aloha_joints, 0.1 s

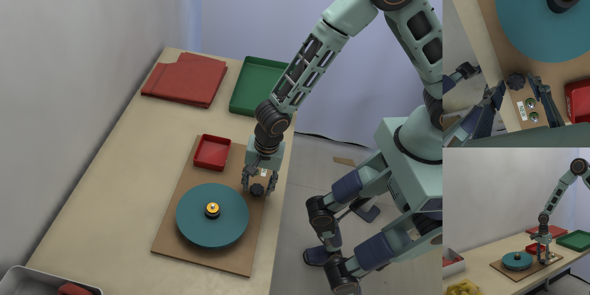R joints 16 39 17 117 -24 28 -51, 458 -7 51, 0 0 -100, 94 -34 0, 56. Torso joints 373. Base. Camera 664 577 900, -10 -65 -75, -99 10 5
[0.272, 0.682, 0.303, 2.039, -0.417, 0.481, -0.885, 0.41, 0.373, 0.000, 0.000, 0.000]

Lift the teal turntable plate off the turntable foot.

[0.283, 0.665, 0.308, 2.051, -0.399, 0.474, -0.871, 0.41, 0.373, 0.000, 0.000, 0.000]
